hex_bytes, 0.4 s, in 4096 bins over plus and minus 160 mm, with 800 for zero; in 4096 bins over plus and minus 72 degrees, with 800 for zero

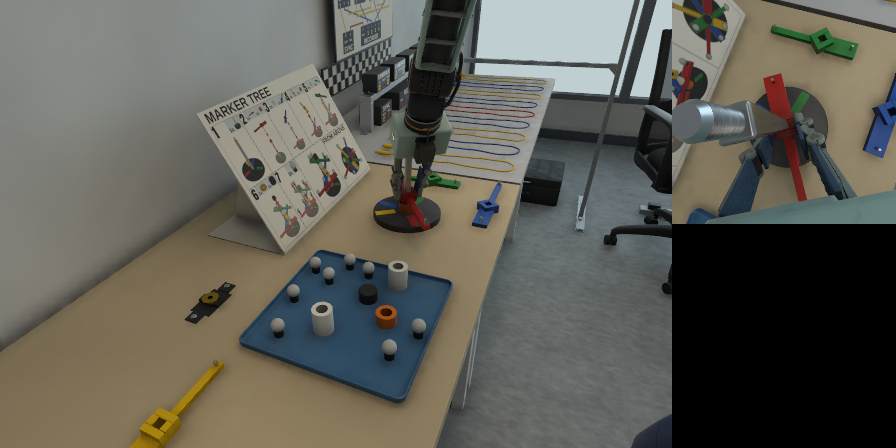R 127 422 835, -5 91 41, 99 -1 14, 32. Base. Camera 491, -3 51 86, 100 5 0

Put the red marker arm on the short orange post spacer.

7D67F3864800800800AE1800800800
